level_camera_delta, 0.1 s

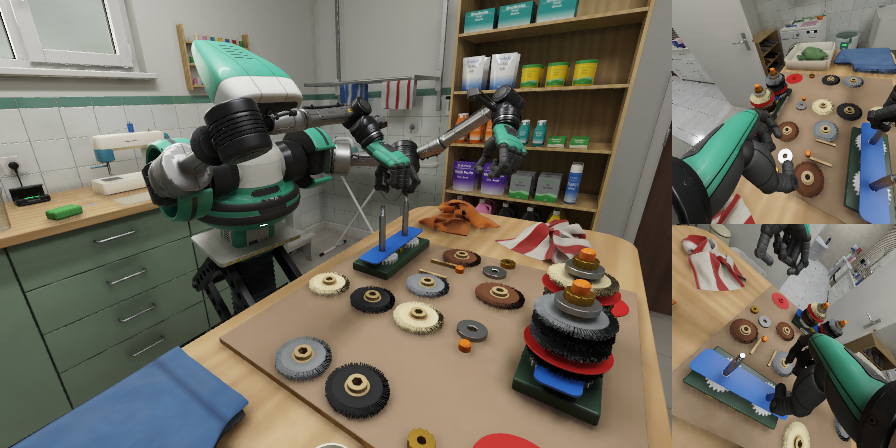R 140 224 790, 1 100 -1, 80 -1 -59, 21, tips 16 21 106, 17 71 107, 6 44 74, -10 41 66, -21 39 59. L 346 182 773, -42 91 -4, -6 1 100, 24, tips 17 -20 106, 17 -74 108, 6 -44 74, -10 -40 66, -21 -39 60. Base. Camera 413, -1 35 94, 100 3 0

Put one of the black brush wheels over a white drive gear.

R481493448508492496502t500499500i500502500m500500500r500500500l501500501 L499500499500500500501i500500500m500500500r500500500l500500500 B500500500
